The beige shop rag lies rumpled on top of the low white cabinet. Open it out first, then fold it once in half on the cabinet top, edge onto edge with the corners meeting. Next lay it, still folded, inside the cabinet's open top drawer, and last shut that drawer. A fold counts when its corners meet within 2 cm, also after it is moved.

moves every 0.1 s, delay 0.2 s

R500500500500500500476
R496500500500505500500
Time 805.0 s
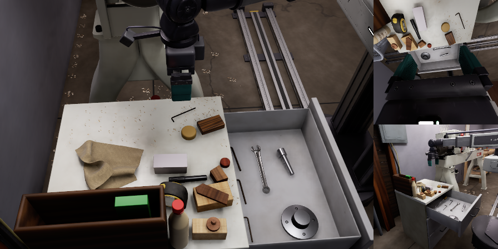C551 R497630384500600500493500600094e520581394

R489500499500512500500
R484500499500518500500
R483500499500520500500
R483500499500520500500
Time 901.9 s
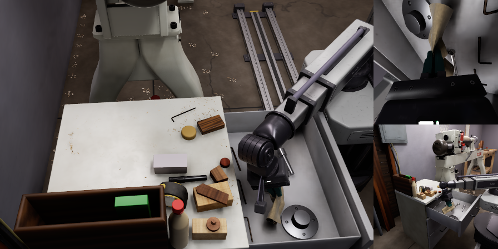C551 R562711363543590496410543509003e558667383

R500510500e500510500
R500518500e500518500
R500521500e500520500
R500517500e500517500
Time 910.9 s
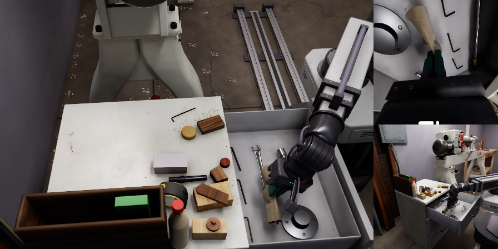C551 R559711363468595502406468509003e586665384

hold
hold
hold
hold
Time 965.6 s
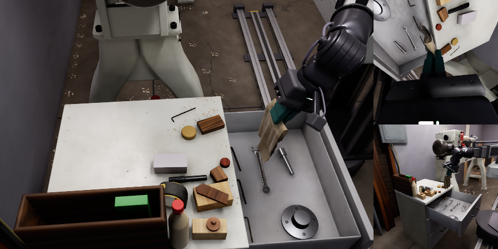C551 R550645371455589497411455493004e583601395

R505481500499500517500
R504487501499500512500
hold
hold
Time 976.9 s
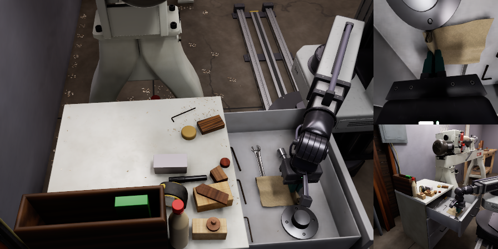C551 R577724373500600500400500493003e588675396

hold
hold
R496500500
R493500500499499499500
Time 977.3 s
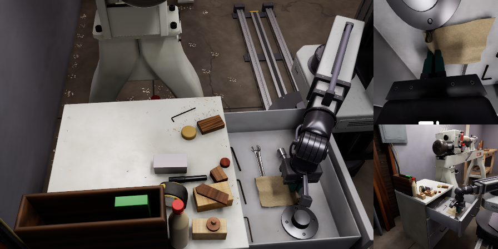C551 R577724373500600500400500493003e588675396

R494500500
hold
hold
hold
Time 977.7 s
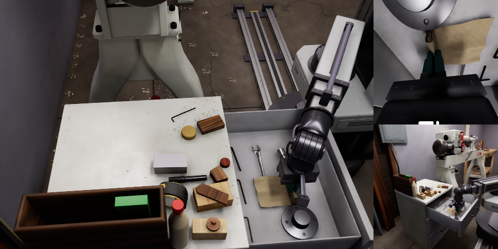C551 R576724373501600499400501493003e586675396

hold
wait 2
R500502500
R500507500e501507500
R500512500e501512500
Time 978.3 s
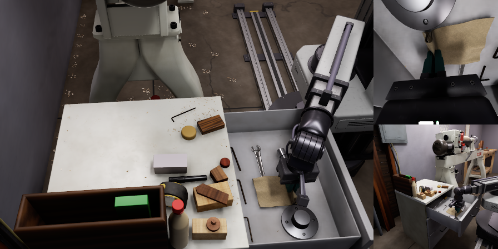C551 R576724373501600499400501493003e586675396

R500512500e501512500
hold
hold
hold
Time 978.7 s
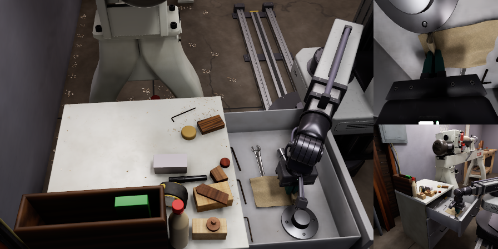C551 R576727373501600499400501493004e586679396

hold
hold
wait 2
R500502500
hold
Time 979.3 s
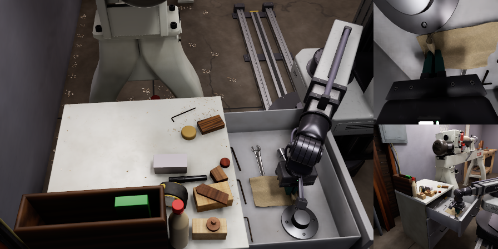C551 R576728373501600499400501493004e586679396

R500502500
hold
hold
hold
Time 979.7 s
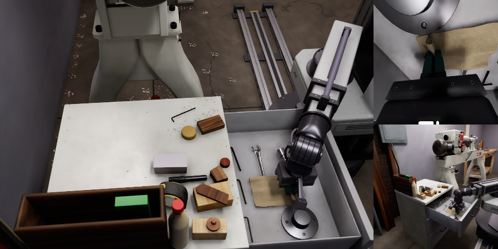C551 R576728373501600499400501493004e586680396

hold
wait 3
R500501500
hold
hold
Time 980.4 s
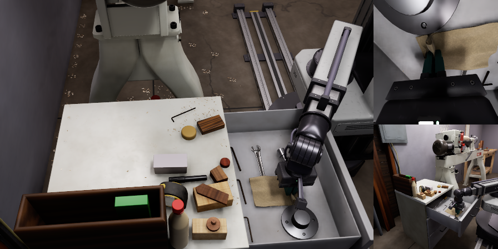C551 R576728373501600499400501493004e586680396

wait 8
R500500500500500500540
R500500500500500500540
R500500500500500500540
R500500500500500500540
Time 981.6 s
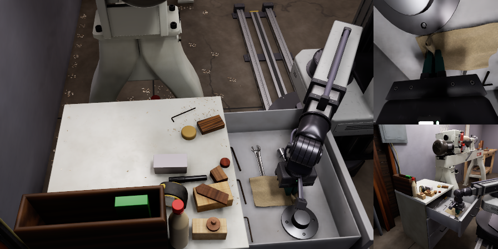C551 R576729373501600499400501493004e586680396

hold
hold
hold
hold
